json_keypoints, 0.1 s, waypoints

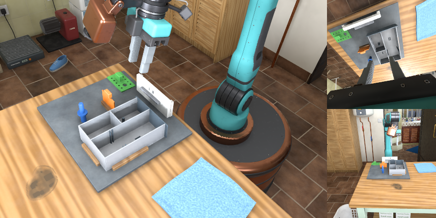R 634 140 230, 23 1 -97, -4 100 0, 40. Camera 920 652 659, -42 -58 -70, -84 53 6
{"arm": {"points": [606.6, 139.2, 346.6, 635.4, 110.4, 229.8, 633.1, 170.3, 229.9]}}

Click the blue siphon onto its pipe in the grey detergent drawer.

{"arm": {"points": [655.6, 95.9, 294.9, 696.9, 68.6, 181.5, 693.5, 128.3, 181.7]}}
